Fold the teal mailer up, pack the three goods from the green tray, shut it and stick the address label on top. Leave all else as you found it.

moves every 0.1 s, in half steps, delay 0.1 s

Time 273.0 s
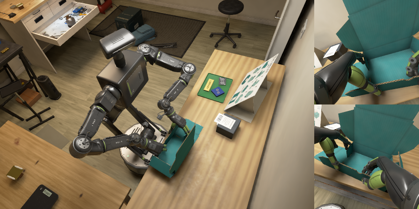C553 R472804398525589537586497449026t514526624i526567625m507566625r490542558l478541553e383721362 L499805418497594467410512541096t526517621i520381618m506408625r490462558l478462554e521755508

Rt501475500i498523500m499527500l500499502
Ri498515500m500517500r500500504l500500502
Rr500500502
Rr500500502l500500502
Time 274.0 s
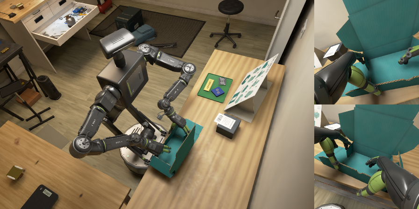C553 R472804398525589537586497450089t515495624i524599626m506598625r490540566l479539559e383721362 L499805418497594467410512541096t526517621i520381618m506408625r490462558l478462554e521755508

R496476502504500508500
R498468504506500508500
R500464506506500506500
R500464506506500506500
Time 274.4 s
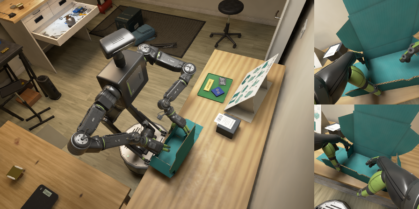C553 R471799399521589540586503449089t515495624i524599626m506598625r490540566l479539559e383714363 L499805418497594467410512541096t526517621i520381618m506408625r490462558l478462554e521755508

R500458502504498504500
R502438494500492500500
R502428484496488496500
R502446474488484488500
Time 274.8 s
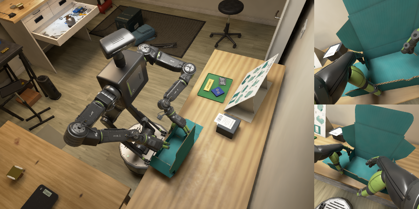C553 R471787398518589542588505453089t515495624i524599626m506598625r490540566l479539559e384700368 L499805418497594467410512541096t526517621i520381618m506408625r490462558l478462554e521755508

R502470470482480480500
R500486468482480478500 Lt500501500i497502501m497498500l502500500
R500490466482480478500 Lt500502499m494497500
R500490470480480476500 Lt503503499m493496500
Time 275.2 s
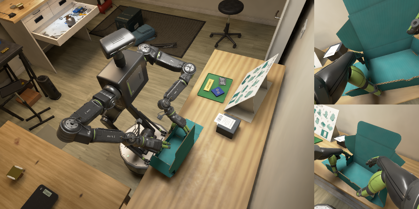C553 R471781389527591533594484468089t515495624i524599626m506598625r490540566l479539559e374699371 L499805419497594467410512541096t525518621i519380617m504407625r490462558l479462554e521755508

R498490472480482476500 Lt504501499m498498500
R496492472480482476500 Lt504498500m502501500
R496492470480480476500 Lt504496501m504502500
R496494470480480478500
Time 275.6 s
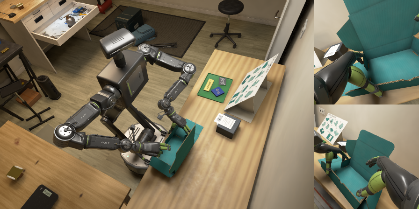C553 R471779383538589525592465484089t515495624i524599626m506598625r490540566l479539559e366708371 L500805419498594467410512541096t529520620i519379617m502405625r490462558l479462554e521755508

R494494470480482478500
R494494472480480478500
R494494472480480478500
R492496472482482476500
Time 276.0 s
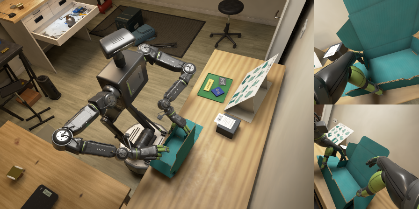C553 R470778375549585518586449504089t515495624i524599626m506598625r490540566l479539559e359717371 L499805419498594467410512541096t531517621i519379617m504406625r490462558l479462554e521755508

R492496470482482476500
R490498470480482476500
R488500470480480478500
R488500468480480478500
